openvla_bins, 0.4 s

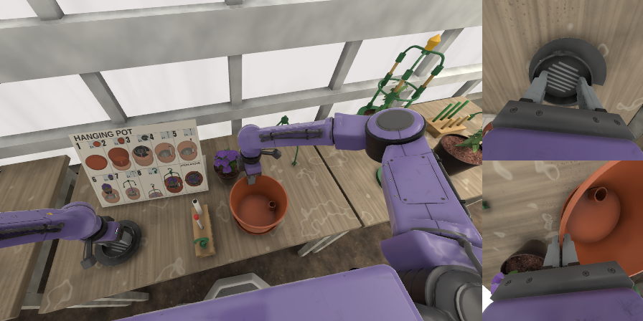R 35 73 742, 3 67 74, 26 71 -65, 8. L -416 273 664, 0 58 81, -100 5 -4, 58. Base. Head -10 54. Camera 742, 0 -59 -81

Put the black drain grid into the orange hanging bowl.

128 125 125 129 128 128 82 130 124 123 128 129 130 221 128 128 128 128 128
